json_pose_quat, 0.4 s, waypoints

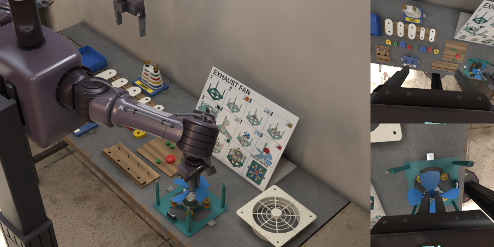R 338 -345 114, 0 0 -100, -100 9 0, 11. L 511 114 467, 0 0 -100, 0 -100 0, 110. Base. Camera -576 -1173 1452, 55 52 -65, 68 -73 -1
{"right": {"position": [0.338, -0.345, 0.114], "rotation": [0.000, -0.675, 0.737, 0.002], "gripper": 0.011}, "left": {"position": [0.511, 0.114, 0.467], "rotation": [0.001, -1.000, 0.000, 0.000], "gripper": 0.110}, "base": [0.000, 0.000, 0.000]}

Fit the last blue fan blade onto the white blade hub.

{"right": {"position": [0.339, -0.343, 0.112], "gripper": 0.000}, "left": {"position": [0.510, 0.114, 0.467]}}
